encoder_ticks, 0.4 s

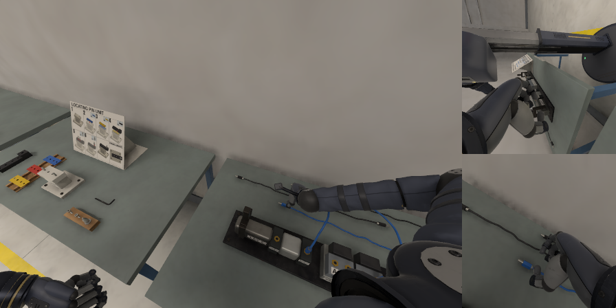R joints 56 70 -105 113 10 -60 125, 429 -374 68, 9 10 -99, 76 -65 0, 16, tips 17 25 106, 17 69 108, 6 44 74, -10 40 66, -22 39 60. L joints 7 91 -48 116 -38 58 4, 283 277 191, 39 -61 -69, 84 54 -1, 16, tips 17 -25 106, 17 -69 108, 6 -44 74, -10 -40 66, -22 -39 59. Torso joints 882. Base. Camera 127 -22 745, 68 -19 -71, -27 -96 0
2680,2845,851,3329,2163,1368,3473,16,17,25,106,17,69,108,6,44,74,-10,40,66,-22,39,60,2124,3089,1504,3365,1612,2703,2097,16,17,-25,106,17,-69,108,6,-44,74,-10,-40,66,-22,-39,59,882,0,0,2048

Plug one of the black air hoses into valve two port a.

2620,2770,844,3214,2107,1416,3532,16,17,26,106,17,69,108,6,43,75,-10,40,66,-21,39,59,2124,3089,1503,3365,1612,2703,2096,16,17,-25,106,17,-69,107,6,-44,74,-10,-40,66,-21,-39,59,882,0,0,2048
